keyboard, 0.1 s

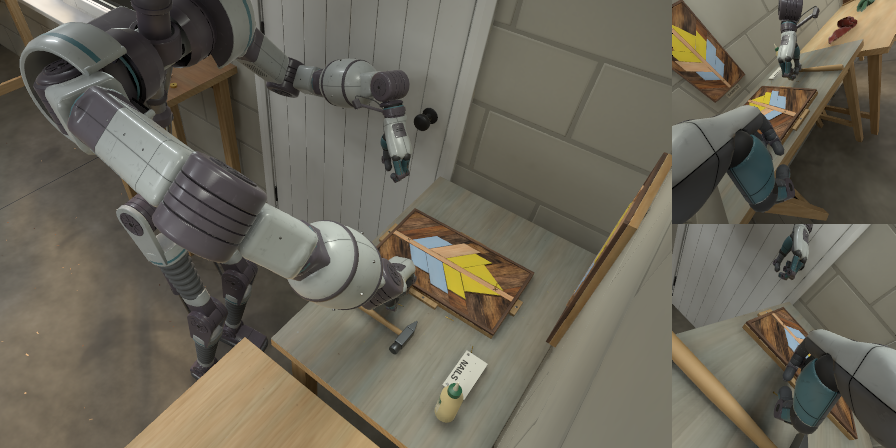R 185 1008 710, 21 98 2, 46 -11 88, 2, tips 24 42 133, 27 74 135, 9 54 93. L 190 950 1103, 0 100 0, -35 0 94, 8, tips 24 -38 133, 26 -78 135, 9 -55 93. Base. Camera 1897, 2 73 69, 100 -3 0

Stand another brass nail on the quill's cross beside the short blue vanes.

R> f2 q1 L> x1
